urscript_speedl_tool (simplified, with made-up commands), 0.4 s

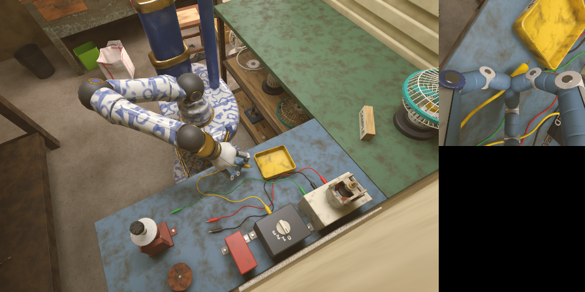R 27 733 345, 55 83 6, 52 -28 -81, 1, tips 0 -10 132, 6 3 131, -8 5 132. Base. Camera 775, -6 86 50, 100 7 0

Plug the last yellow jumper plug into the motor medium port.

speedl(in_tool([0.041, 0.028, -0.049, -0.03, -0.14, 0.17]), a=5)
rq_move(255)
set_thumb([0.000, 0.000, 0.000])
set_index([-0.003, -0.003, -0.002])
set_middle([0.005, -0.003, -0.003])
set_base([0.000, 0.000, 0.000])
